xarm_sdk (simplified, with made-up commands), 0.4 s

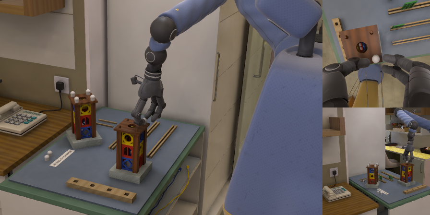R 619 -78 224, 12 2 -99, 2 -100 -2, 29, tips 0 -27 159, 15 25 161, -15 25 160. Base. Camera -287 1128 930, 53 -75 -39, -81 -58 4
arm.set_servo_cartesian([619.3, -77.7, 224.4, -178.8, -6.7, 0.8])
arm.set_gripper_position(162)
arm.move_thumb(0.0, -26.8, 158.8)
arm.move_index(15.2, 24.8, 160.6)
arm.move_middle(-15.2, 24.8, 160.2)
base.move(0.0, 0.0, 0.0)

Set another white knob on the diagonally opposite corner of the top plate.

arm.set_servo_cartesian([627.5, -72.8, 256.6, -178.7, -6.7, -0.2])
arm.set_gripper_position(161)
arm.move_thumb(0.0, -27.1, 158.9)
arm.move_index(15.2, 24.9, 160.5)
arm.move_middle(-15.2, 24.7, 160.5)
